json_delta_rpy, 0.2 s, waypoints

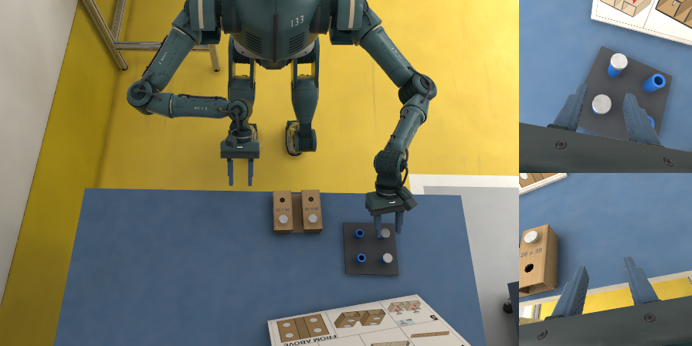R 541 -98 64, 82 0 -58, 0 -100 -1, 45. L 686 315 78, 64 13 -76, 19 -98 -1, 46. Base. Camera 956 -18 1162, -37 -2 -93, -2 100 -2

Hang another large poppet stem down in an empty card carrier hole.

{"left": {"position": {"x": 0.0, "y": 0.0, "z": -17.0}}}
